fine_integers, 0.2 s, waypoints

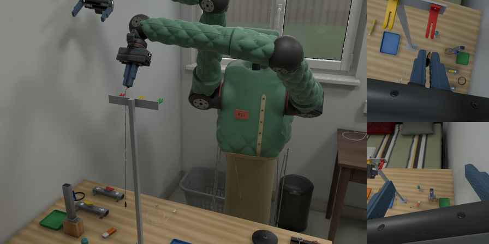R 410 -638 832, 88 0 -47, 7 -99 14, 110. L 596 -401 630, 54 -6 -84, -11 -99 0, 8. Camera 1618 92 953, -89 -25 -39, -28 96 0
40957,-63824,83240,26141,1983,15766,11000,59642,-40066,63022,29797,-1695,8888,767

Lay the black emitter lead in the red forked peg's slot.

41004,-63824,83226,26127,1991,15768,11000,61274,-39895,62550,29788,-1693,8891,0
